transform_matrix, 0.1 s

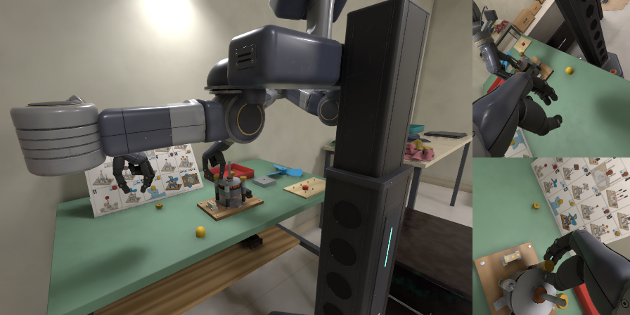R 354 101 113, -6 -10 -99, 80 58 -11, 16, tips 13 30 125, 25 62 125, 6 60 125, -10 42 56, -22 41 51. L 320 385 153, 1 0 -100, 35 94 0, 26, tips 15 -26 124, 24 -68 125, 6 -68 125, -10 -40 66, -22 -39 59. Base. Camera -312 503 388, 78 -58 -26, -60 -80 -2
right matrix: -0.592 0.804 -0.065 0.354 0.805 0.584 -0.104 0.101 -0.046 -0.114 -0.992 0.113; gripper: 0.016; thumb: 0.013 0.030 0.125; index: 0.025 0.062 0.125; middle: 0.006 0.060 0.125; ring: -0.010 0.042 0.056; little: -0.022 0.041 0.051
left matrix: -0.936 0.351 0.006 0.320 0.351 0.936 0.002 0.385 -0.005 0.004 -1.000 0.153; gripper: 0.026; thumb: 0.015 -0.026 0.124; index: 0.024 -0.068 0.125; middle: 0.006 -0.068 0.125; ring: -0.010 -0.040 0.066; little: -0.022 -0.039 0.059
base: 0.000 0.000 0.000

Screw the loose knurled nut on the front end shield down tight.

right matrix: -0.136 0.986 -0.100 0.355 0.989 0.129 -0.066 0.103 -0.052 -0.108 -0.993 0.114; gripper: 0.001; thumb: 0.019 0.052 0.118; index: 0.023 0.053 0.122; middle: 0.006 0.052 0.121; ring: -0.011 0.042 0.056; little: -0.022 0.042 0.050
left matrix: -0.936 0.351 0.007 0.320 0.351 0.936 0.001 0.386 -0.006 0.003 -1.000 0.152; gripper: 0.027; thumb: 0.016 -0.026 0.124
